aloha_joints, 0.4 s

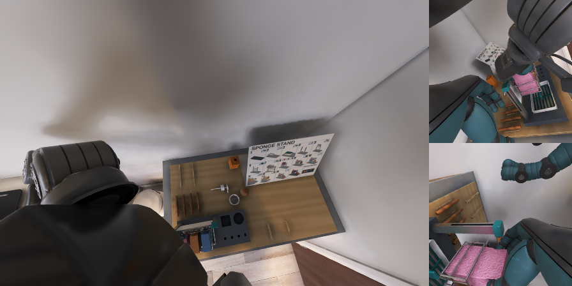R joints -45 28 -84 117 -102 -70 27, 0 7 216, 65 -32 -68, 51 86 8, 49, tips 15 14 125, 23 77 126, 6 79 126, -10 41 64. L joints -43 45 -105 119 -101 -99 101, -141 106 246, 21 -3 -98, -97 10 -21, 52, tips 15 -13 125, 23 -81 126, 7 -80 125, -10 -40 66. Torso joints 708. Base. Camera 197 45 888, 25 30 -92, 77 -64 0
[-0.753, 0.791, -1.839, 2.073, -1.760, -1.730, 1.767, 0.54, 0.015, -0.013, 0.125, 0.023, -0.081, 0.126, 0.007, -0.080, 0.125, -0.010, -0.040, 0.066, -0.782, 0.491, -1.461, 2.035, -1.773, -1.222, 0.475, 0.51, 0.015, 0.014, 0.125, 0.023, 0.077, 0.126, 0.006, 0.079, 0.126, -0.010, 0.041, 0.064, 0.708, 0.000, 0.000, 0.000]

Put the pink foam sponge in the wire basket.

[-0.753, 0.791, -1.839, 2.074, -1.760, -1.730, 1.767, 0.54, 0.015, -0.013, 0.125, 0.023, -0.080, 0.126, 0.007, -0.080, 0.125, -0.010, -0.040, 0.066, -0.777, 0.490, -1.456, 2.023, -1.768, -1.219, 0.485, 0.47, 0.015, 0.017, 0.124, 0.023, 0.075, 0.126, 0.006, 0.077, 0.125, -0.010, 0.041, 0.064, 0.708, 0.000, 0.000, 0.000]
